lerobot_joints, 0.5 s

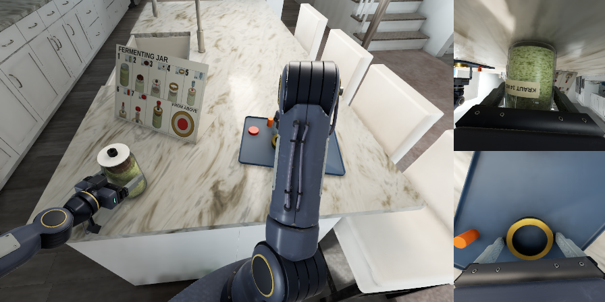R joints 16 32 -40 81 8 58 -135, 399 -554 23, 0 0 -100, -99 11 0, 110. L joints 37 54 56 116 -3 -13 -68, 534 2 81, 58 -74 -34, 79 62 0, 94. Torso joints 521. Base. Head -34 48. Camera 39 -44 618, 55 -37 -75, -56 -83 0
{"right_j1.pos": 15.8, "right_j2.pos": 31.8, "right_j3.pos": -39.9, "right_j4.pos": 80.8, "right_j5.pos": 8.0, "right_j6.pos": 58.4, "right_j7.pos": -135.3, "right_grip.pos": 100, "left_j1.pos": 36.9, "left_j2.pos": 54.5, "left_j3.pos": 56.0, "left_j4.pos": 116.2, "left_j5.pos": -3.2, "left_j6.pos": -12.6, "left_j7.pos": -68.1, "left_grip.pos": 85, "t1.pos": 521.0, "forward.pos": 0.0, "left.pos": 0.0, "turn_left.pos": 0.0, "pan.pos": -33.9, "tilt.pos": 48.1}

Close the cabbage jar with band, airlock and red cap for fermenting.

{"right_j1.pos": 15.9, "right_j2.pos": 31.8, "right_j3.pos": -39.9, "right_j4.pos": 80.6, "right_j5.pos": 8.0, "right_j6.pos": 58.5, "right_j7.pos": -135.4, "right_grip.pos": 77, "left_j1.pos": 36.7, "left_j2.pos": 54.4, "left_j3.pos": 55.8, "left_j4.pos": 116.1, "left_j5.pos": -3.1, "left_j6.pos": -12.5, "left_j7.pos": -68.0, "left_grip.pos": 77, "t1.pos": 521.0, "forward.pos": 0.0, "left.pos": 0.1, "turn_left.pos": 0.0, "pan.pos": -33.8, "tilt.pos": 48.1}
